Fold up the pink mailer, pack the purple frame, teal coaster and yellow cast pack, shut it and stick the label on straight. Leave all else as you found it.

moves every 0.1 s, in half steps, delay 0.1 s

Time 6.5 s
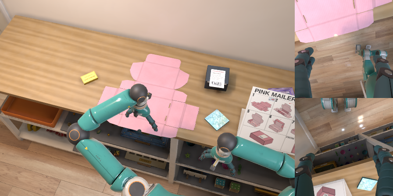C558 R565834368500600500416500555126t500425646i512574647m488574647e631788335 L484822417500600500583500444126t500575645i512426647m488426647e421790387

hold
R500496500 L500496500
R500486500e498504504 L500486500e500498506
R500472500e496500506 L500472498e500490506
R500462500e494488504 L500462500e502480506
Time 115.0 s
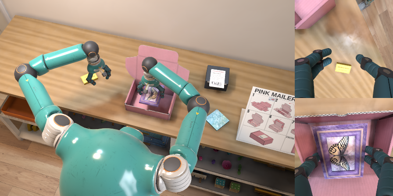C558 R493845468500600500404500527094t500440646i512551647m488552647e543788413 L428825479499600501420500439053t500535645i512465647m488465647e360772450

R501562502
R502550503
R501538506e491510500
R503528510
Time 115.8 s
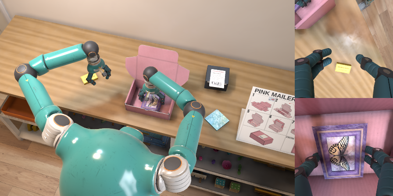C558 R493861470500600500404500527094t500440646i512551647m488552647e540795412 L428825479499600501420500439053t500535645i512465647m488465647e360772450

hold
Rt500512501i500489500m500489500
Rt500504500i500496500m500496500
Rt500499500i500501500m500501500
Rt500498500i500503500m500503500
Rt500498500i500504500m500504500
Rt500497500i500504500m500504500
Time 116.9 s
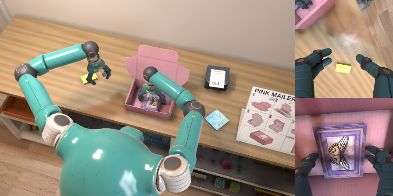C558 R493861471500600500404500527118t500430645i512565647m488565647e540795412 L428825479499600501420500439053t500535645i512465647m488465647e360772450

hold
Ri500501500
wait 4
R500460500
R500420500
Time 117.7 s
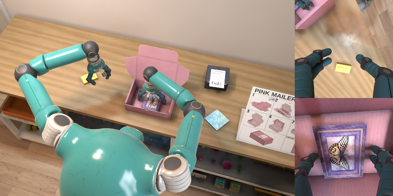C558 R493855471500600501404500527119t500431645i512568647m488567647e541793412 L428825479499600501420500439053t500535645i512465647m488465647e360772450

R502404499500502500500
R509412495498508501500
R540430485498530501500
R574452472499554498500
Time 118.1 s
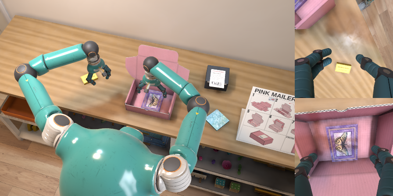C558 R497839469500600501407499537119t500431645i512568647m488567647e547784412 L428825479499600501420500439053t500535645i512465647m488465647e360772450

R594482463500572500500e582494459
R606504459498582501500
R609512457498584501500
R609514457498584501500
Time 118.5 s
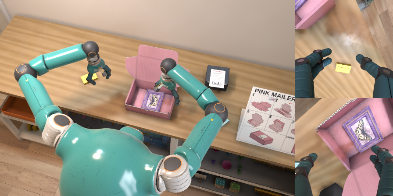C558 R519838460500600501444499583119t500431645i512568647m488567647e565785401 L428825479499600501420500439053t500535645i512465647m488465647e360772450

R609512457499584498500
R609512457499584498500
R607512458500584500500e559498430
R607514458498584501500
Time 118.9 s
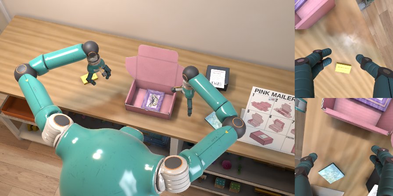C558 R544840451500600501506499600119t500431645i512568647m488567647e580786385 L428825479499600501420500439053t500535645i512465647m488465647e360772450

R607512458498584501500
R609512457499584498500
R609512457499584498500
R602512461500578500500
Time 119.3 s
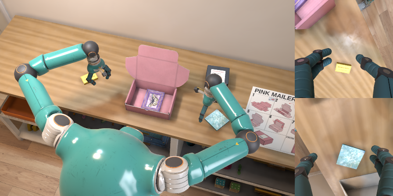C558 R568843442500600500565500576119t500431645i512568647m488567647e589786370 L428825479499600501420500439053t500535645i512465647m488465647e360772450

R562506476500548500500
R521502493
hold
hold
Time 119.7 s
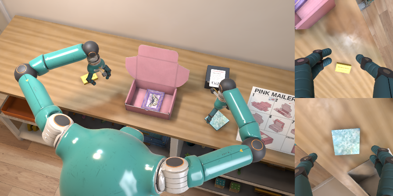C558 R576844439499600500579500561119t500431645i512568647m488567647e591786365 L428825479499600501420500439053t500535645i512465647m488465647e360772450

R501526506
R504554511500496500500
R503562510500496500500
R502554508
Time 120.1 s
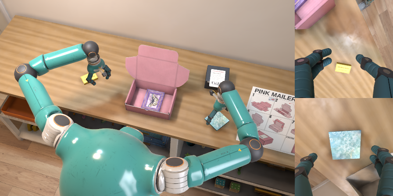C558 R576853441500600500578500562119t500431645i512568647m488567647e589790367 L428825479499600501420500439053t500535645i512465647m488465647e360772450

R500546504500498500500e494516506
R501540502e495510503
R500530500
R499522498
